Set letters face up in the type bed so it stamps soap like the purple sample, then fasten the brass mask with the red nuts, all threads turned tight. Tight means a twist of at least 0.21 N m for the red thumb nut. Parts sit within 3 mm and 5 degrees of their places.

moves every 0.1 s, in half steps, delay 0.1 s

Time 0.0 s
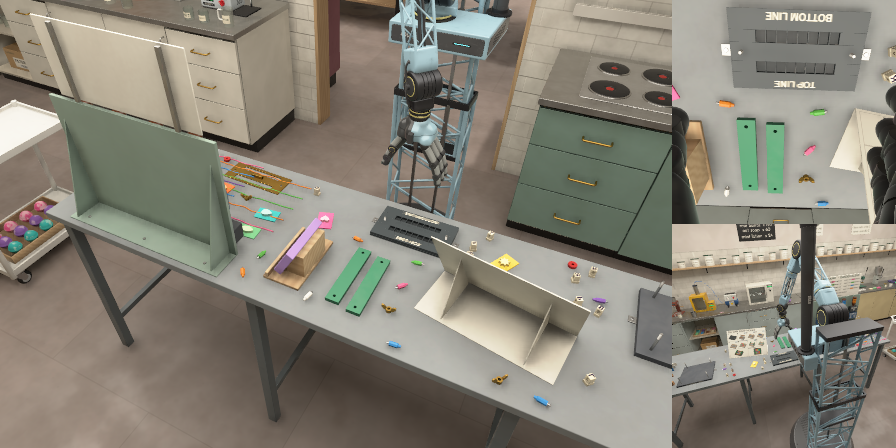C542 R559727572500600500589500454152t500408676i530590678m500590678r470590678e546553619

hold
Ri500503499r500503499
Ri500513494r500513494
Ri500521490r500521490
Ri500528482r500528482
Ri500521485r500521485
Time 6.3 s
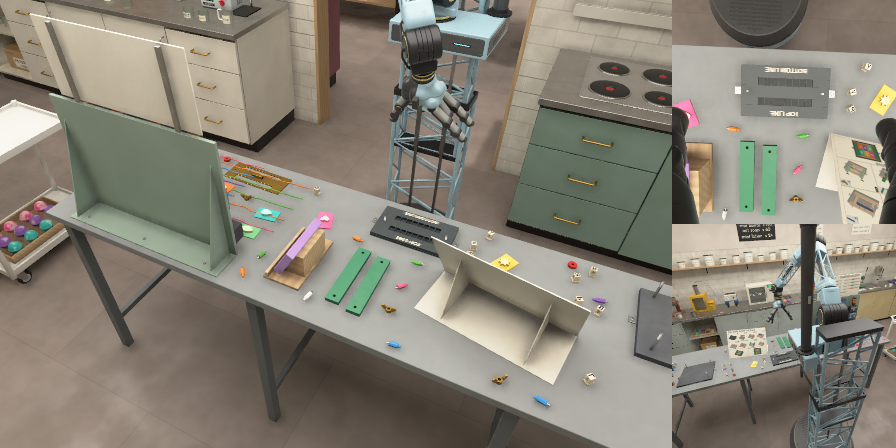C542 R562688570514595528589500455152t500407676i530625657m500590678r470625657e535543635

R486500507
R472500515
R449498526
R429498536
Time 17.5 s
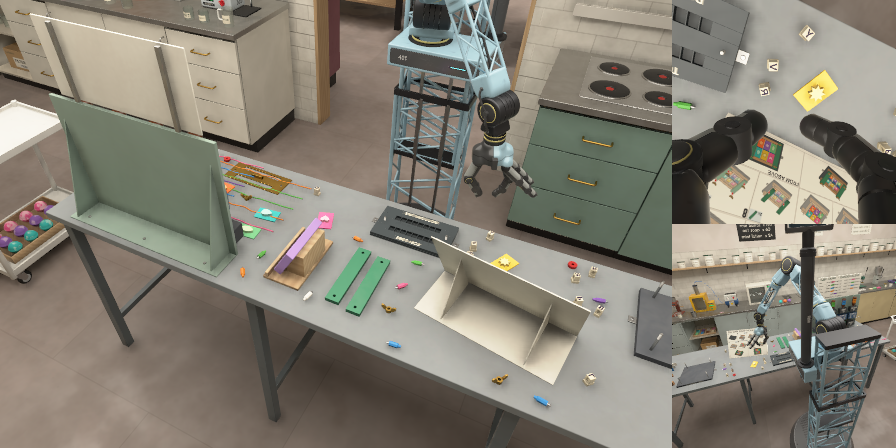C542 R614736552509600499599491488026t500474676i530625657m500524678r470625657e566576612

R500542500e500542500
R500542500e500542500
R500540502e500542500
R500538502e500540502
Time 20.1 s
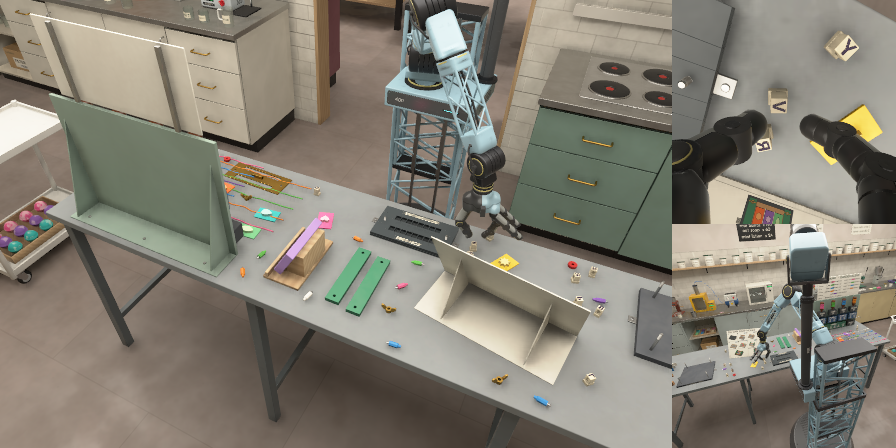C542 R614780552509600499599491488026t500474676i530625657m500524678r470625657e566619610

R500538502
R500530502
R500518500
R500512502
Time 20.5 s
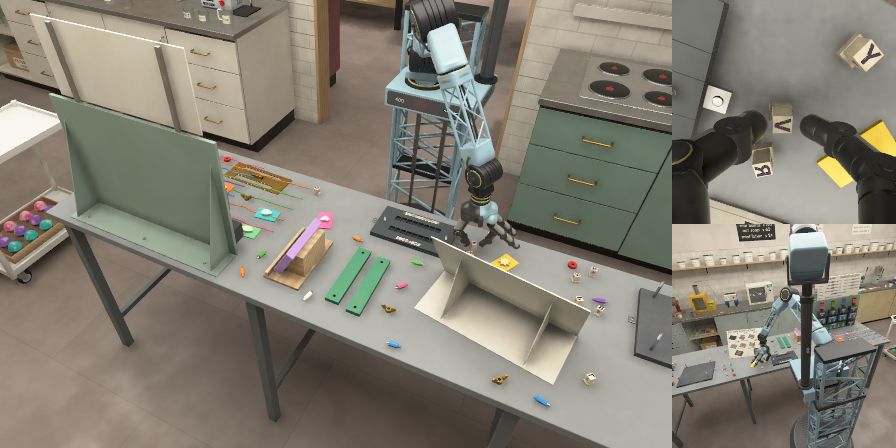C542 R614789552508600500599492488026t500474676i530625657m500524678r470625657e567625606

hold
R500502500
hold
hold
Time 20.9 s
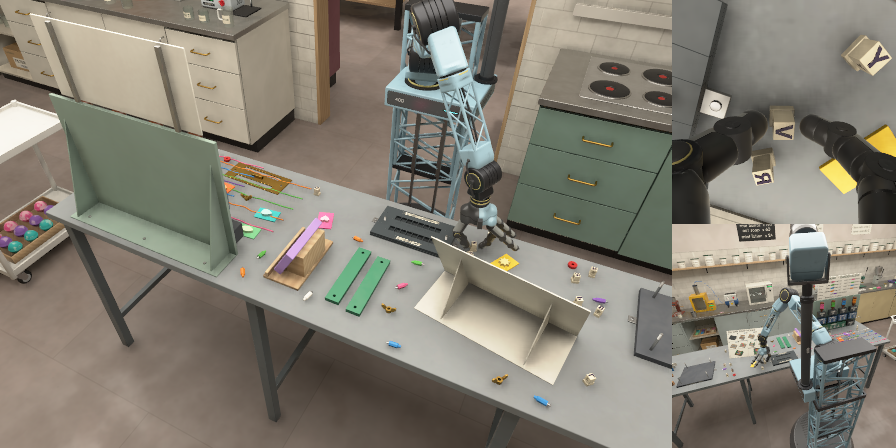C542 R614790552508600500599492489026t500474676i530625657m500524678r470625657e568626605

Rt500502500m500498500
Rt500506500m500495500
hold
Rt500506500m500495500
Rt500506500m500495500
Rt500506500m500495500
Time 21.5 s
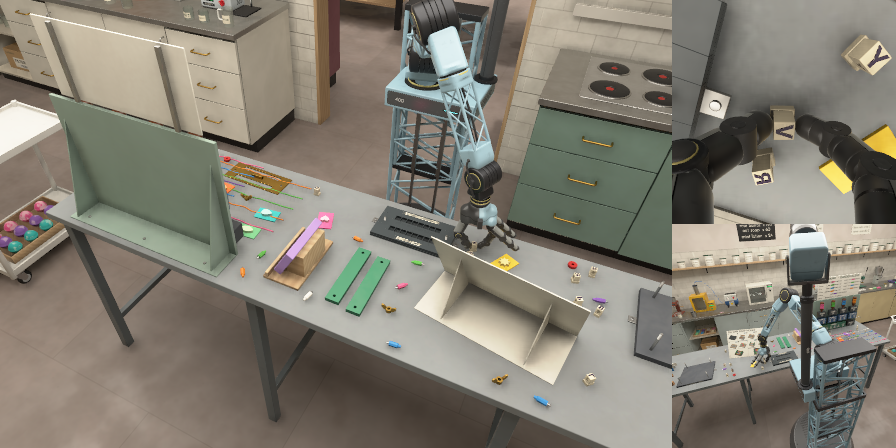C542 R614790552508600500599492489016t500479676i530625657m500519678r470625657e568626605

Rt500502499m500498499
Rt500503498i500498501m500493497r500498501
Rt500506497i500494505m500488495r500494505
Rt500507497i500492507m500487495r500492507
Rt500508497i500492506r500492506
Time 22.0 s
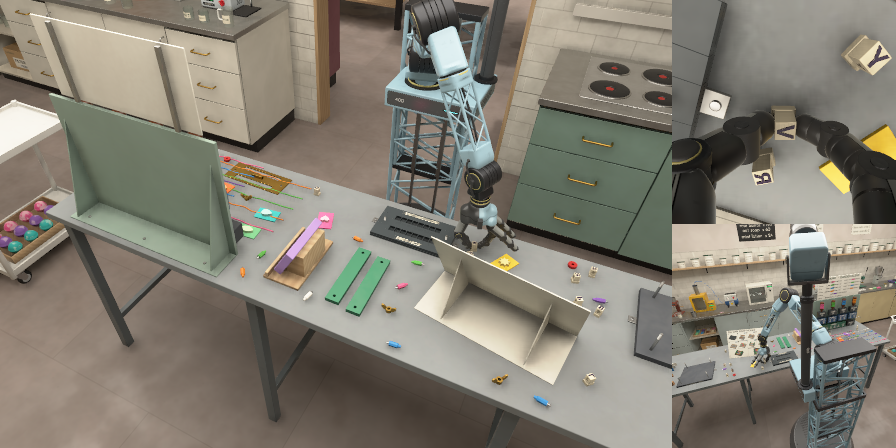C542 R614790552508600500599492489013t500481676i530622659m500517678r470622659e568626605

Ri500492506r500492506
Ri500492506r500492506
Ri500492505r500492505
Ri500492505r500492505
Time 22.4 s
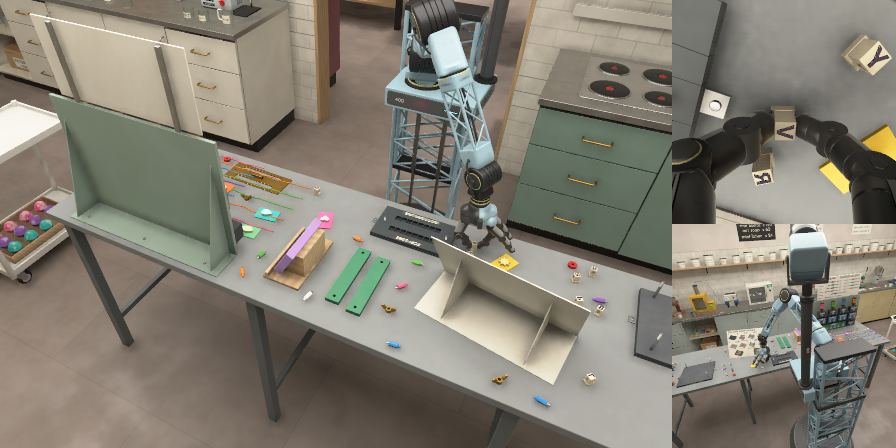C542 R614790552508600500599492489012t500481676i530613666m500517678r470613666e568626605

R500496500i500493505r500493505
R500484500i500492504r500492504
R498466502500504500500
R489446506500518500500i500499500r500499500
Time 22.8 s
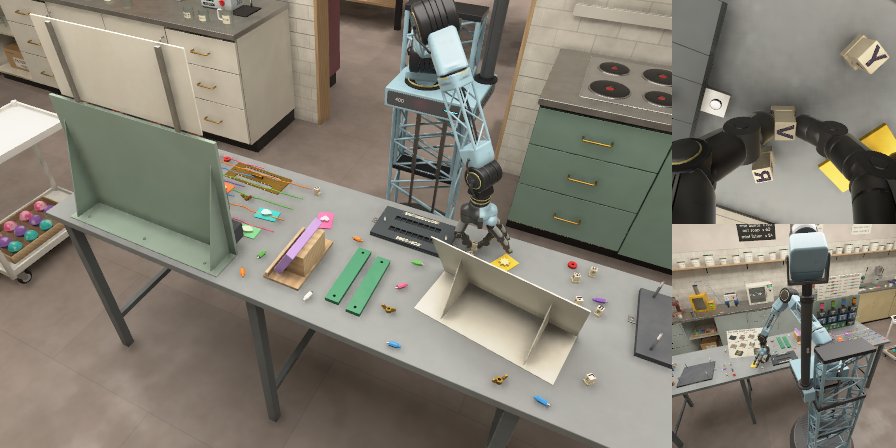C542 R614789552508600500599492489012t500481676i530605672m500517678r470605672e568625606

R474434509500534500500i500497501r500497501
R452438516500556500500i500495502r500495502
R432452522500574500500i500495502r500495502
R421468524500582500500i500496502r500496502
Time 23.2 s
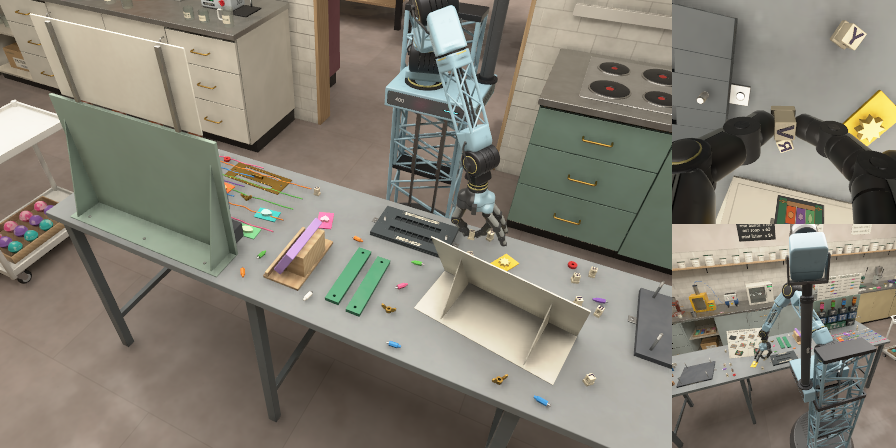C542 R608777554508600497593492464012t500481676i530599675m500517678r470599675e567614615

R417480525500582500500
R415488527500582500500
R414494529502582500500
R415498527502582500500
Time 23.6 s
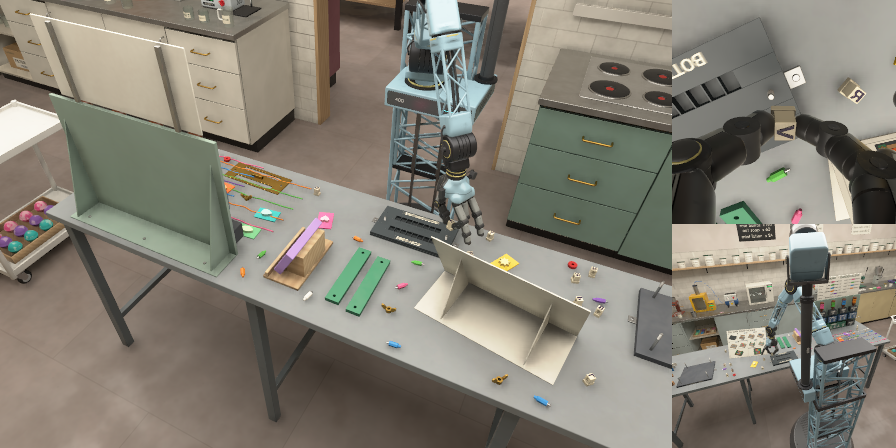C542 R591771560505600492555491417012t500481676i530595676m500517678r470595676e569604624

R413502525500582500500
R415504527500582500500
R415508527502580502500
R419514526502570502500
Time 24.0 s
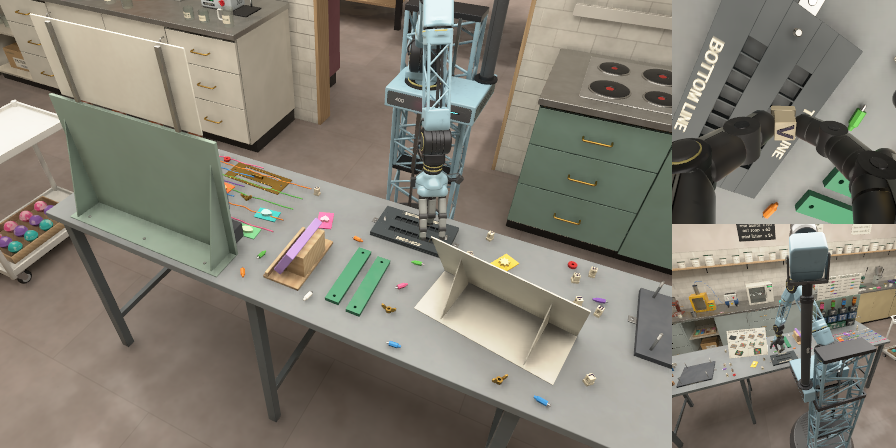C542 R572772565501600491496491401012t500481676i530595676m500517678r470595676e570601627

R430522522500556502500
R454530515500534502500
R480532506
R496520501
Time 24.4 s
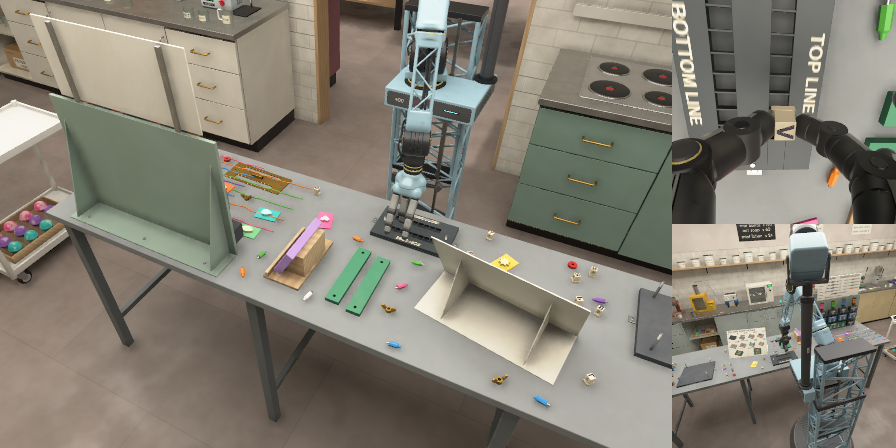C542 R557776570497600492455491411012t500481676i530595676m500517678r470595676e570603625

hold
hold
hold
R500514500
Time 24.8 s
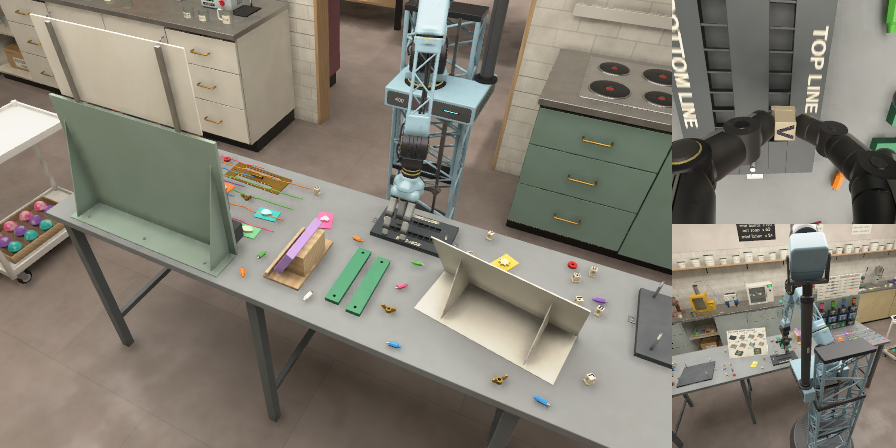C542 R556779570496600492455491411012t500481676i530595676m500517678r470595676e570604623

R500524502
R500526502
R500520500
R500516500
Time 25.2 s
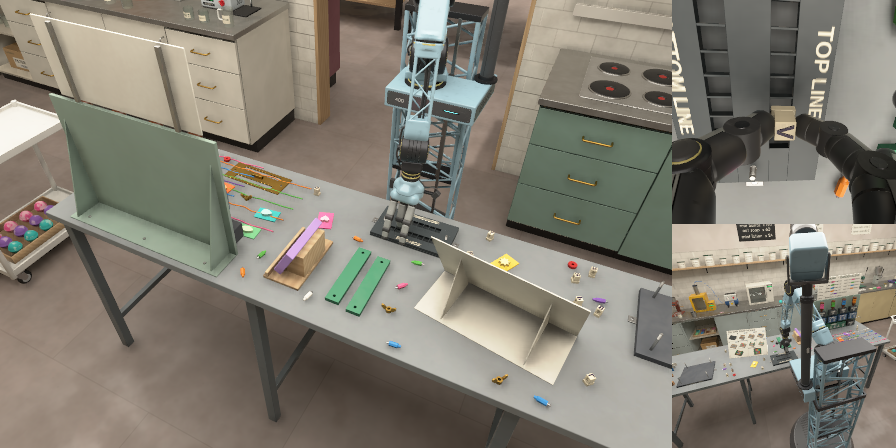C542 R556783570496600492455491411012t500481676i530595676m500517678r470595676e569607620

R500512500
R500508500
R500506500
R500508500
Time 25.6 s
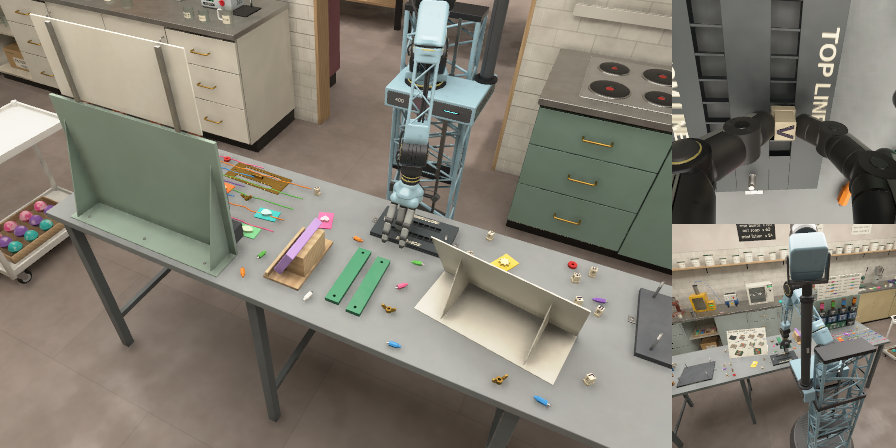C542 R556786570496600492455491411012t500481676i530595676m500517678r470595676e569609618

R500510500
R500510502
R500510502
hold
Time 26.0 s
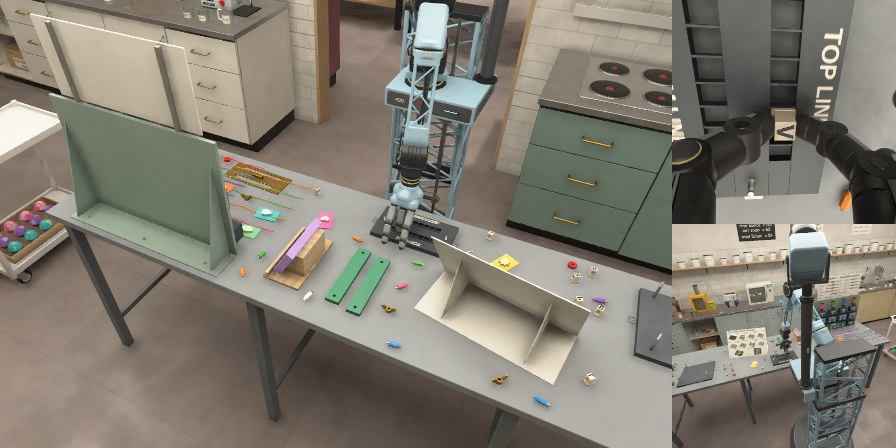C542 R556788570496600492455491411012t500482676i530595676m500517678r470595676e569611617

hold
Rt500505499m500491497
Rt500502499m500497499
Rt500499500m500501500
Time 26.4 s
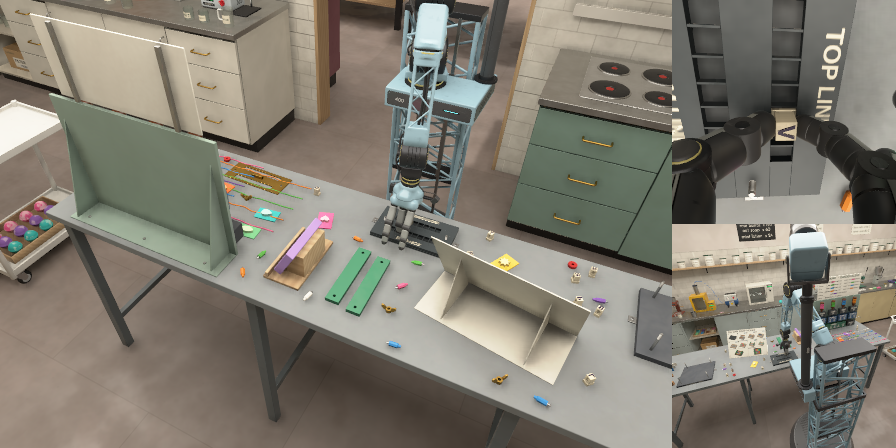C542 R557788570496600492455491411012t500482675i530595676m500517678r470595676e569611617

hold
Rt500498500
Rm500500499
Rt500495501m500502500
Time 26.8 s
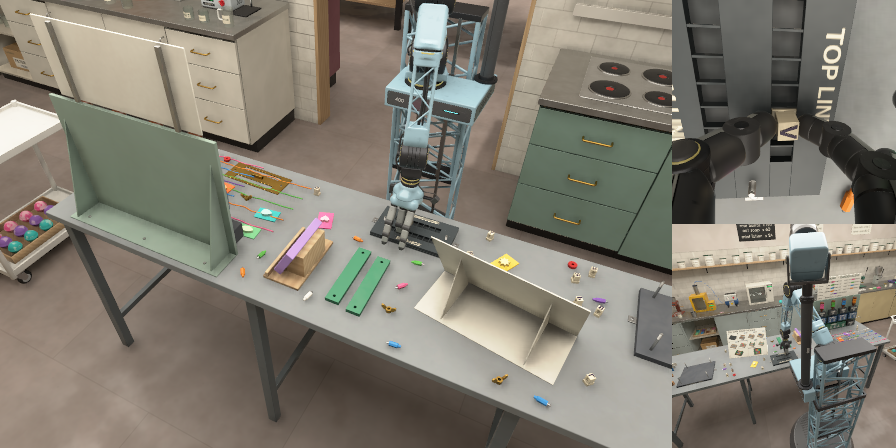C542 R557788570496600492455491411014t500482675i530595676m500520679r470595676e569611617

Rt500492501i500510495m500505499r500510495
Rt500490502i500517491r500517491
Rt500489502i500519489m500503500r500519489
Rt500489502i500516489m500501500r500516489
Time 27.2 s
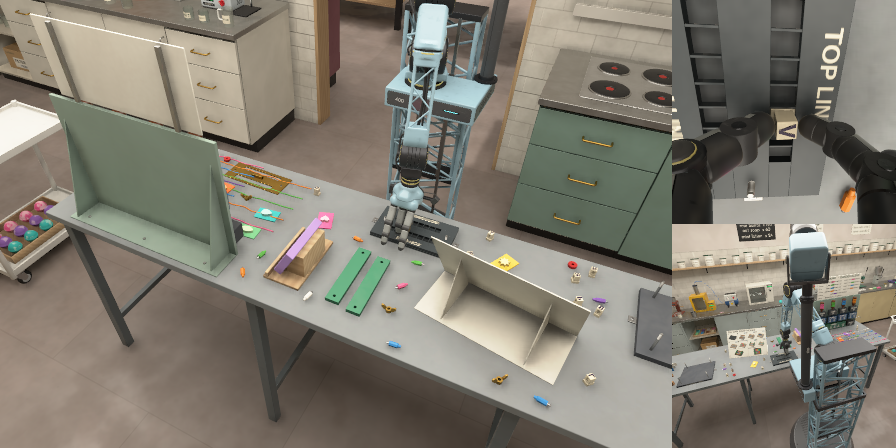C542 R556788570496600492455491411020t500480674i530602673m500523678r470602673e569611617

Rt500490502i500513490r500513490
R502500502t500490502i500511491r500511491
R502488502t500491503
R500470502
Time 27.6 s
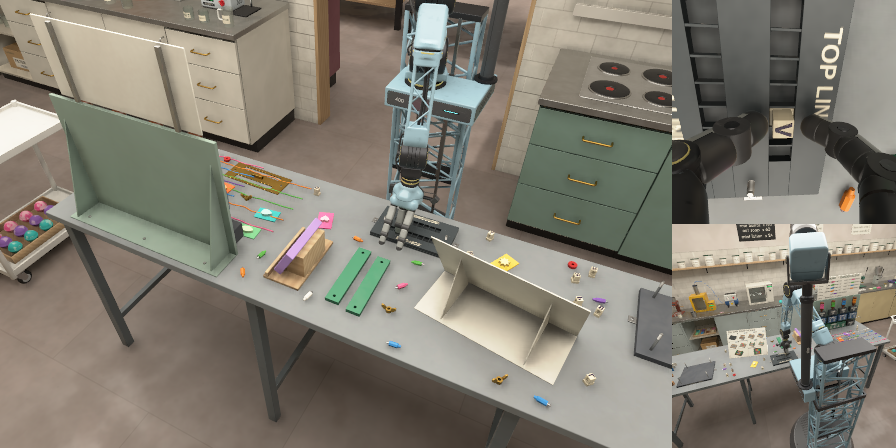C542 R556788570496600492455491411028t500473675i530620660m500524678r470620660e569611617

R493442503t500502500
R484422507500498500500t500506499i500501499r500501499
R457414520
R427420534500496498500
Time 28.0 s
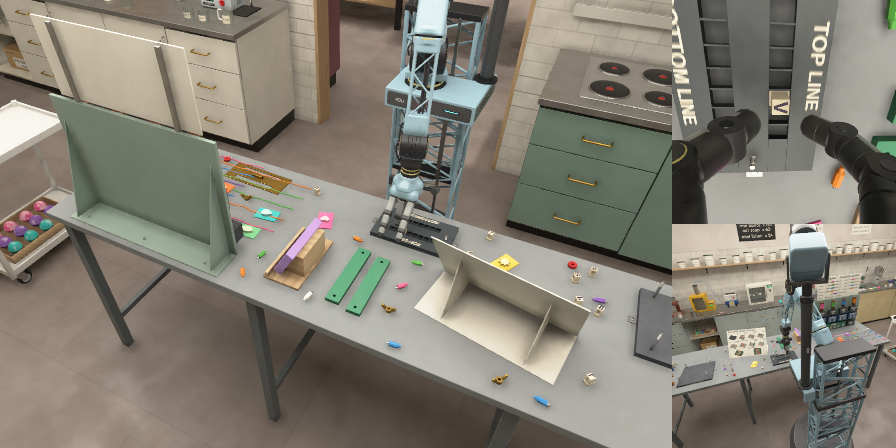C542 R555776571496600492456491411031t500469677i530624657m500524678r470624657e569603625

R403442543500496498500
R390464548502496500500
R387484550502494500500t500501500e443490537
R387494552e449496526
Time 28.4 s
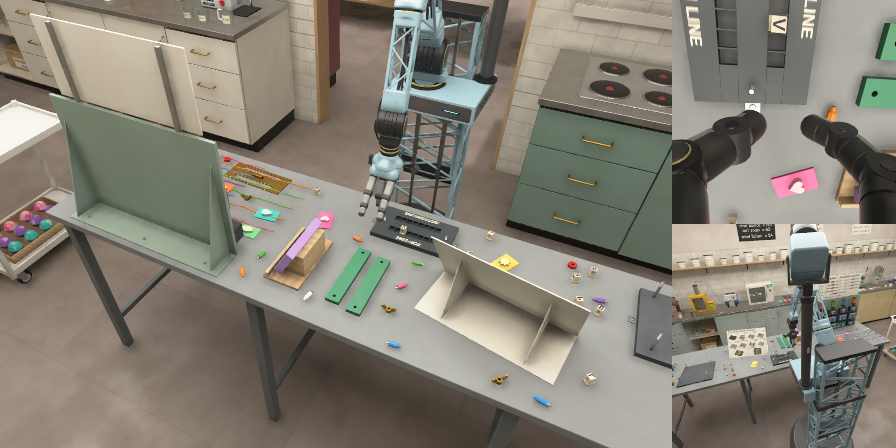C542 R536763579497600491459491409028t500473676i530624657m500524678r470624657e557594640

R385498551500496500500e443502527
R385500551500494500500e434504531
R384502553500494500500e427508536
R383500553500494500500
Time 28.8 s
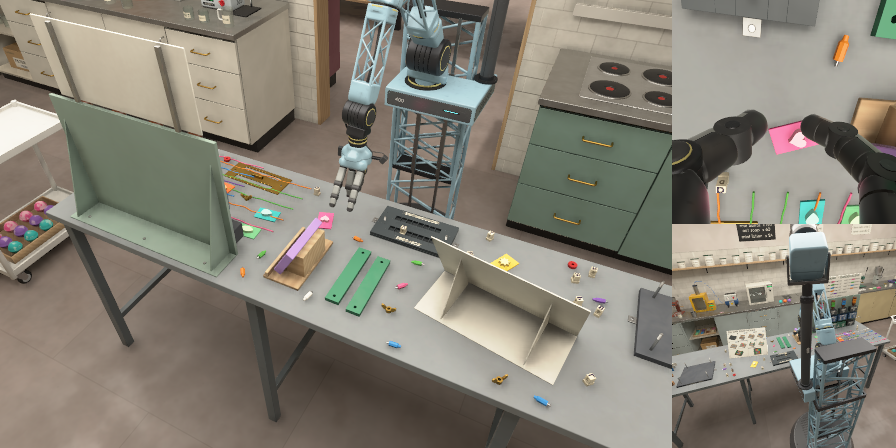C542 R512763590497600491463491408027t500474676i530624657m500524678r470624657e545594646

R381500552500494500500
R380500554500494500500
R380500554500496500500
R381500552500496500500
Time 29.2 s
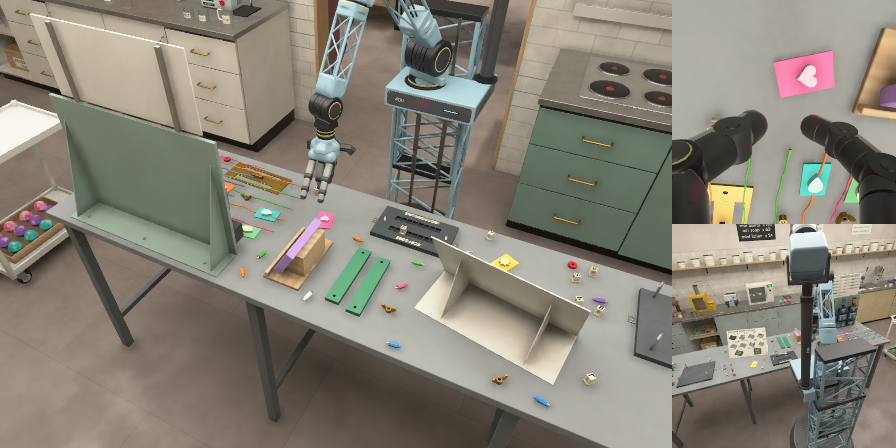C542 R486763602498600491467491406027t500474676i530624657m500524678r470624657e528596656

R381502552500494502500
R380500554500494502500
R380500554500494502500
R381500552500494502500
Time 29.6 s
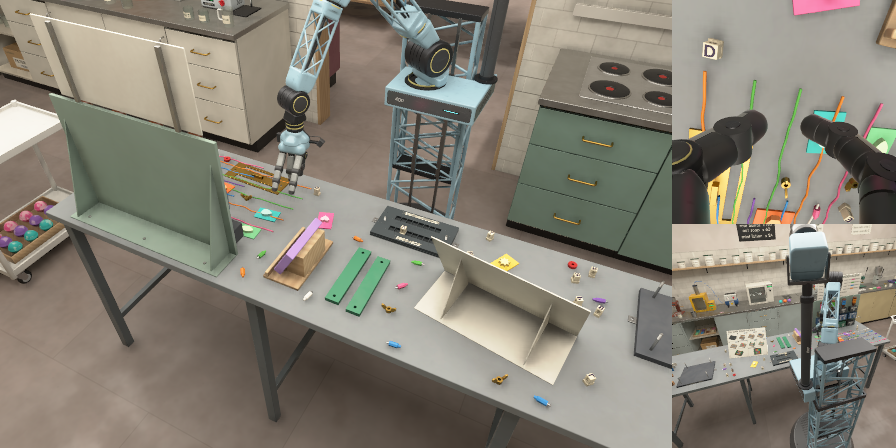C542 R460763614498600491471491405027t500474676i530624657m500524678r470625657e514601665

R381502552500494500500
R381500552500496500500
R381500552500496502500
R383500553500494502500
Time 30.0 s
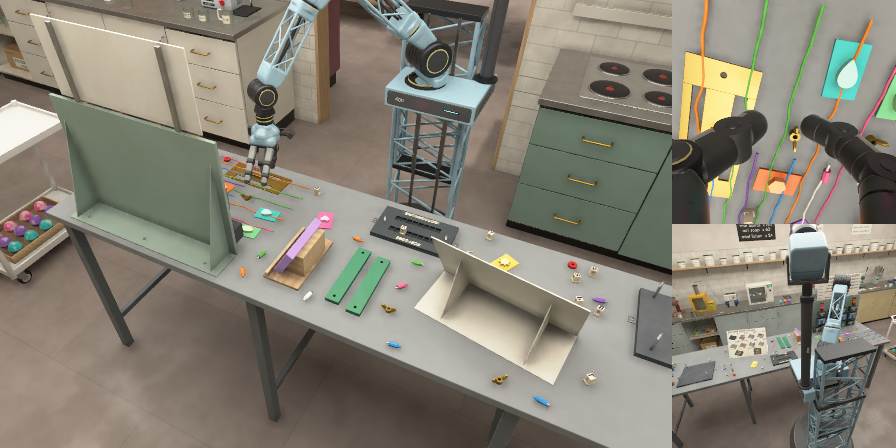C542 R434763625499600491475491403027t500474676i530624657m500524678r470625657e501608674

R383500553500494502500
R380500554500494502500
R380502554500494502500
R381504552500494502500
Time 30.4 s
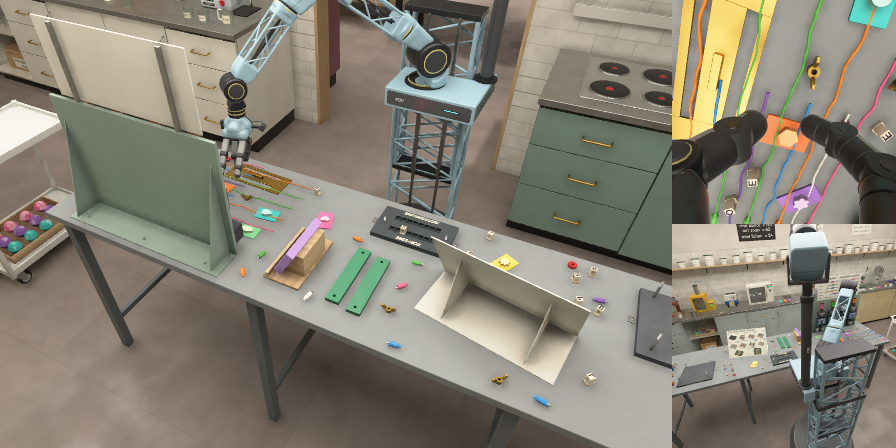C542 R409763637499600491480491402027t500474676i530624657m500524678r470625657e489619682

R381510550500496502500
R383516551500496502500
R401530544
R421544534502498502500
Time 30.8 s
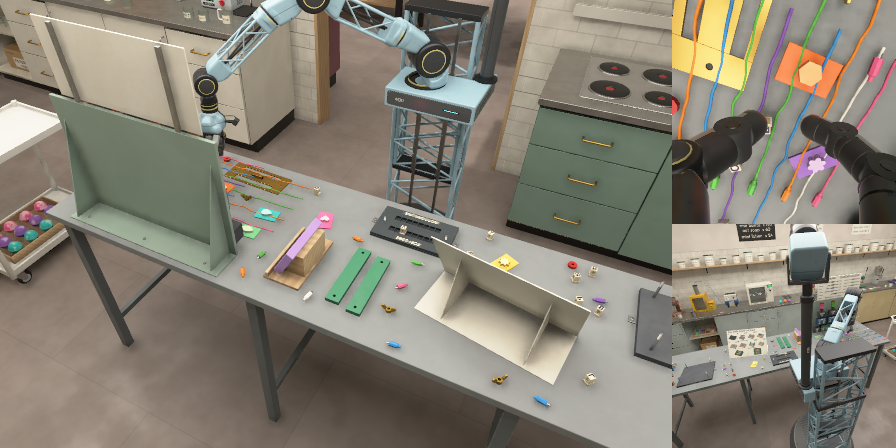C542 R383765648500600491484491402027t500474676i530624657m500524678r470625657e476635688

R453548519
R480542506
R498526502
R502510500500500502500
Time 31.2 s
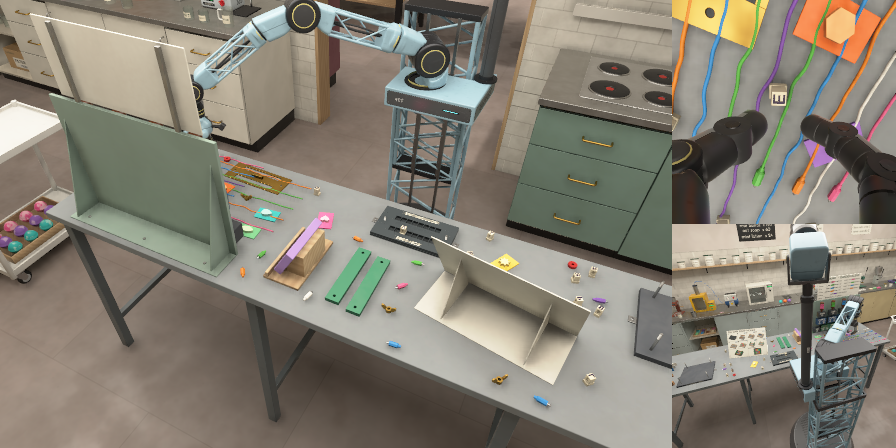C542 R371774653500600492485492402027t500474676i530624657m500524678r470625657e469650689

hold
hold
hold
hold
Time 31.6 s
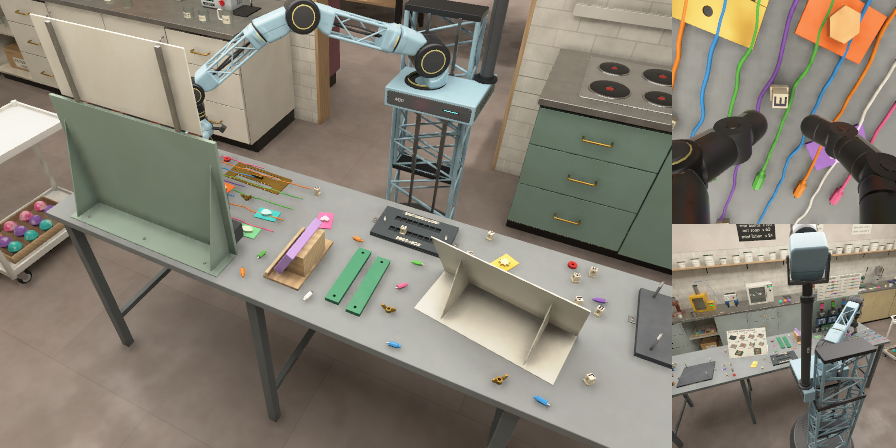C542 R371775653499600491485491402027t500474676i530624657m500524678r470625657e469650689

R500522498
R501544496500502500500
R501556496
R500548500
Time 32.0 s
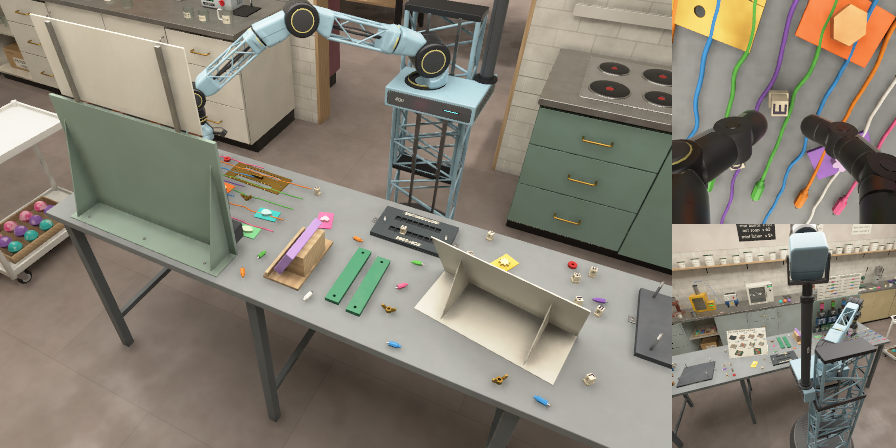C542 R371781653499600491484491402027t500474676i530625657m500524678r470625657e468653689

R500538502
R500528500
R500520500
R500510500
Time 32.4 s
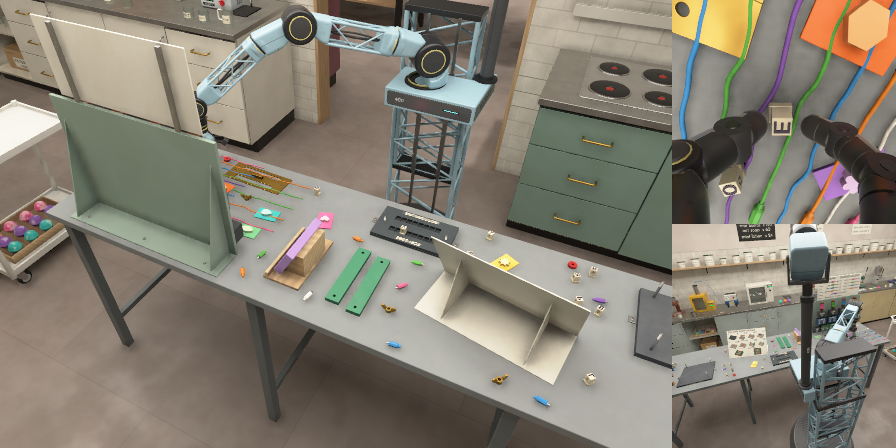C542 R371789653499600491484491402027t500474676i530625657m500524678r470625657e466659688

hold
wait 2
Rt500502500m500499500
Rt500505500m500496500
Rt500505500
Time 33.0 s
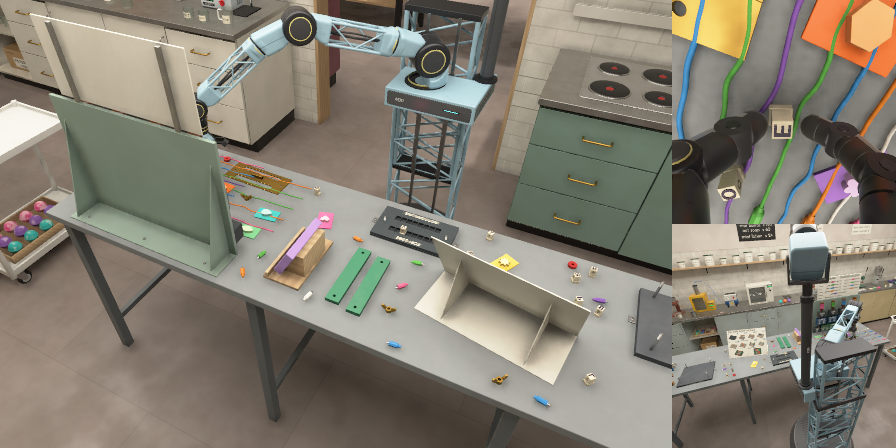C542 R371790653499600491484491402026t500475676i530625657m500524678r470625657e466660688

Rt500505500m500496500
Rt500505500m500496500
Rt500505500m500496500
Rt500505500m500496500
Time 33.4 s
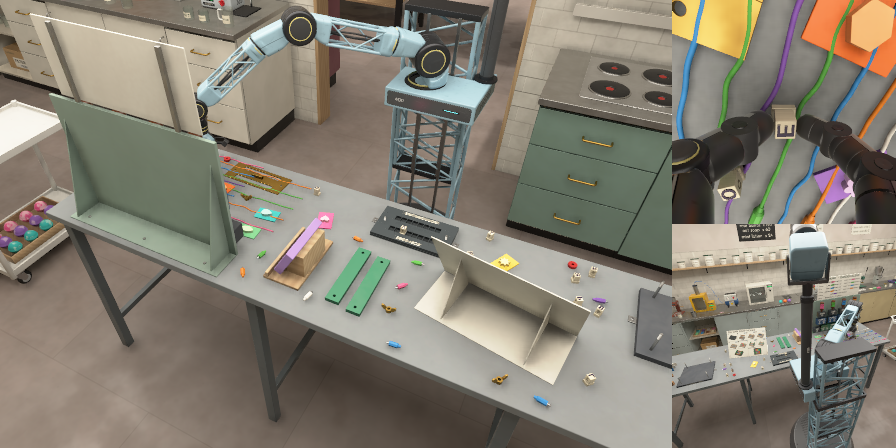C542 R371790653499600491484491402016t500480676i530625657m500519678r470625657e466660688

Rt500501500m500499500
Rt500503498i500497502m500494498r500497502
Rt500506497i500493506m500490496r500493506
Rt500507497i500493506m500488496r500493506
Rt500508497i500492506m500488496r500492506
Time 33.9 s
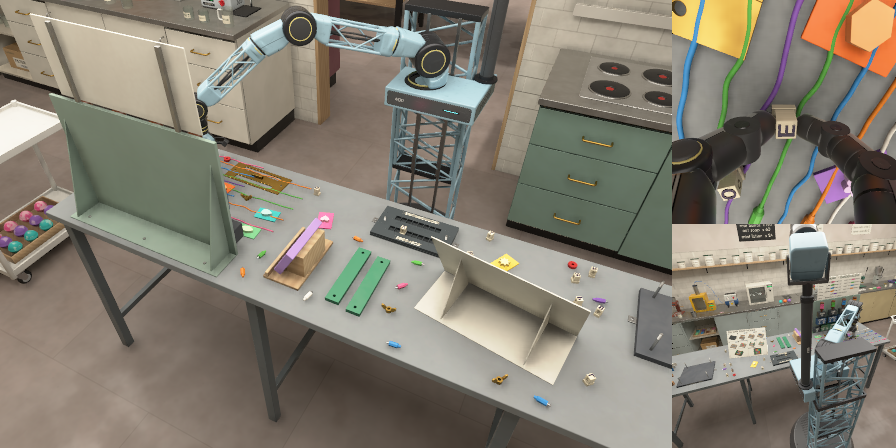C542 R371790653499600491484491402013t500482676i530622659m500518678r470622659e466660688

Ri500492506r500492506
Ri500492506m500489496r500492506
Ri500492505r500492505
R500496500i500492505r500492505
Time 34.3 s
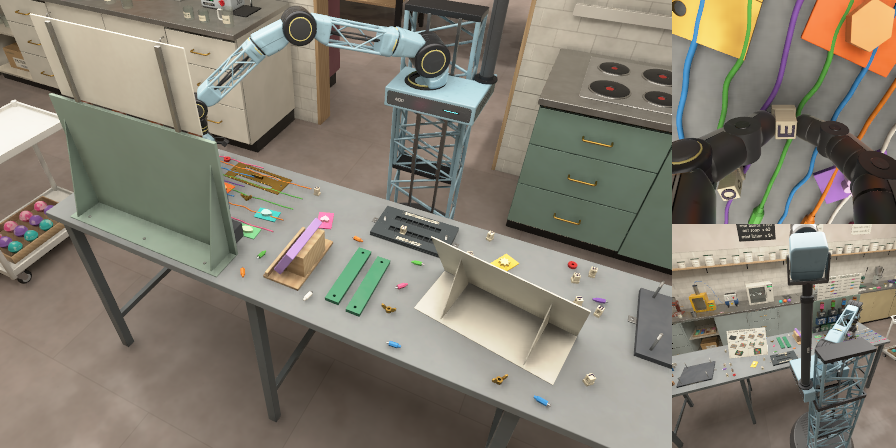C542 R371790653499600491484491402012t500482676i530613666m500517678r470613666e466660688

R500482500i500492505r500492505
R502464500i500492505r500492505
R509436498i500492504r500492504
R520416492
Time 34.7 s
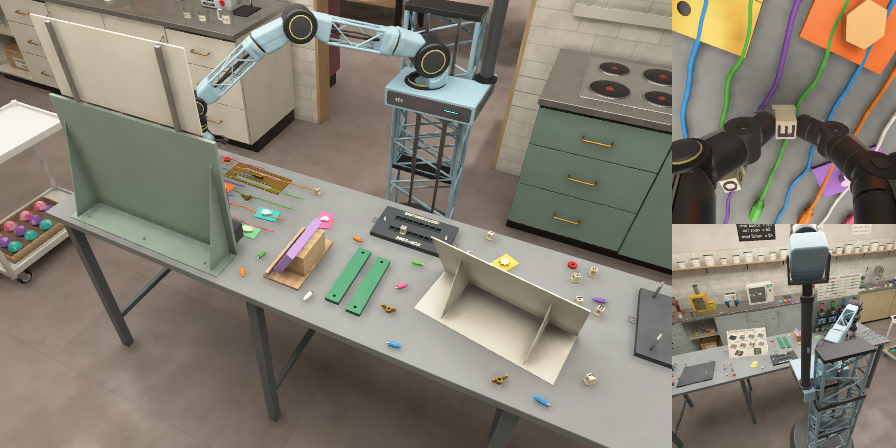C542 R371786653499600491484491402012t500482676i530603672m500517678r470603672e467657688

R545408479500502500500i500495502r500495502
R572414468500504500500i500496502r500496502
R597434457500504498500
R613456450500506498500
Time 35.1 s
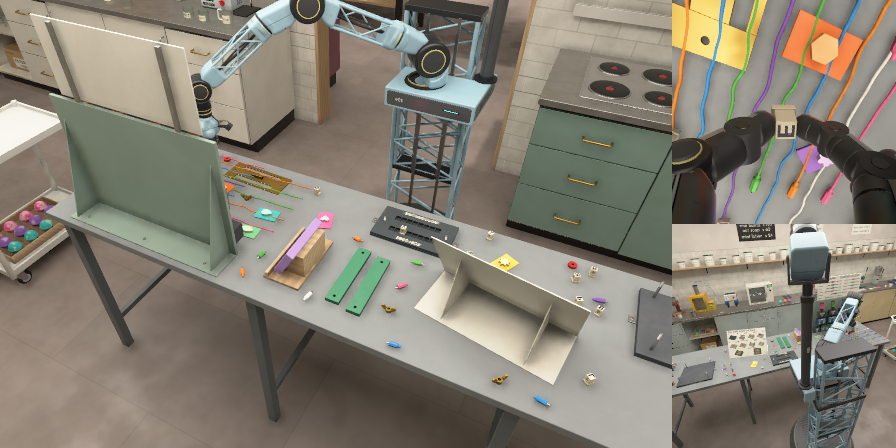C542 R380768649498600491483491402012t500482676i530596675m500517678r470596675e475638688

R622480446500506498500
R624492445500506498500
R626498445500506498500
R624498445500506498500
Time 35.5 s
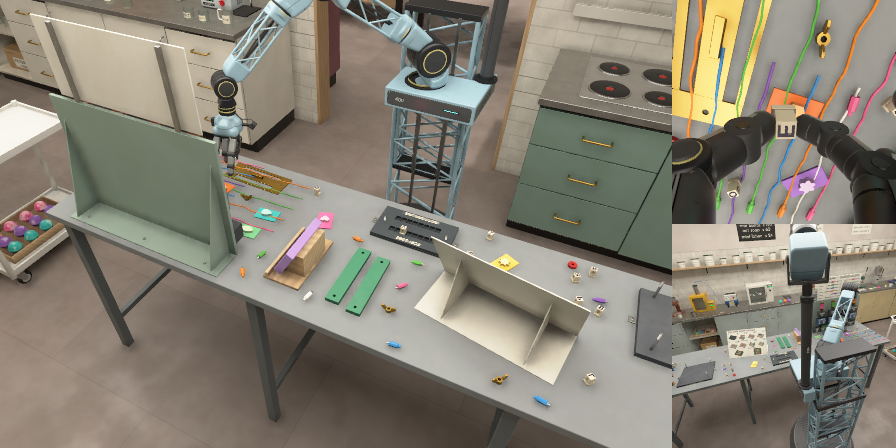C542 R405763638497600491478491403012t500482676i530594676m500517678r470594676e488620682

R624500445500506498500
R624500445500506498500
R626500445500506498500
R626498445500506498500
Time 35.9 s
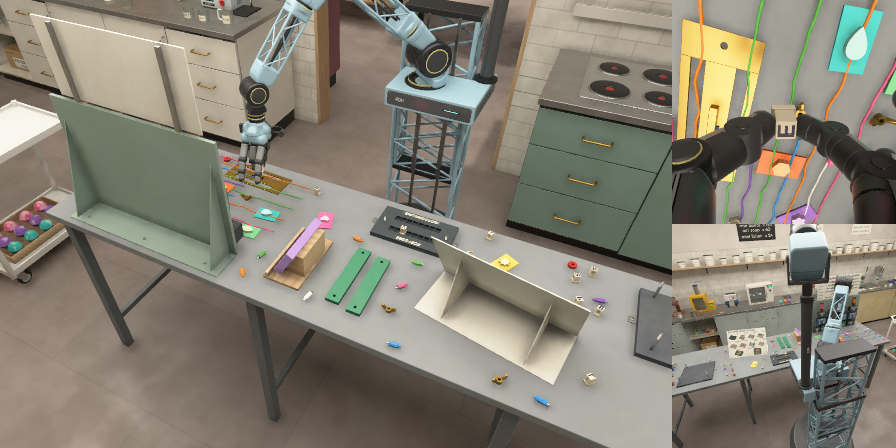C542 R432763626497600491474491404012t500482676i530594676m500517678r470594676e501608674

R624498445500506498500
R622500444500504498500
R624500446500504498500
R624500446500506498500
